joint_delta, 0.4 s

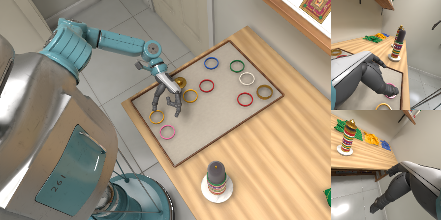R joints 42 48 -26 103 49 -81 20, 526 -316 305, 0 0 -100, 99 15 0, 96, tips 15 -12 123, 21 106 124, 4 106 125. L joints -49 31 27 100 118 -56 -38, 188 346 116, 2 -80 -60, -100 -3 0, 47, tips 15 -4 125, 15 -89 125, 6 -44 74. Torso joints 437. Base. Camera 536 -84 1119, -31 38 -87, 91 38 -15

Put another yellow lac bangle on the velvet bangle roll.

R501500500500500499500500 L544460484324515405339501t500500500i500500500m500500500
